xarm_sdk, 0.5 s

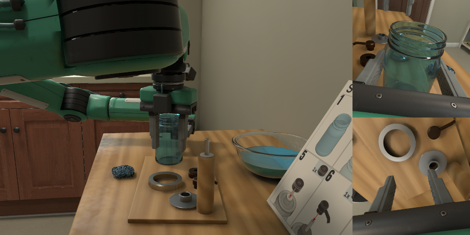R 552 -193 124, 0 0 -100, 72 -70 0, 50. L 626 -19 86, -61 -79 -10, -79 61 0, 76. Base. Camera 295 -799 343, 40 89 -24, 91 -41 1
right.set_servo_cartesian([552.0, -193.1, 123.7, 179.8, 0.0, 45.9])
right.set_gripper_position(386)
left.set_servo_cartesian([626.5, -19.0, 86.0, -179.0, -84.0, -128.7])
left.set_gripper_position(586)
base.move(0.0, 0.0, 0.0)

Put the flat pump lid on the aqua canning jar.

right.set_servo_cartesian([563.4, -218.2, 114.7, 180.2, -0.1, -5.7])
left.set_servo_cartesian([626.3, -19.3, 84.9, -176.6, -83.7, -131.0])
left.set_gripper_position(508)
base.move(0.0, -0.1, 0.0)
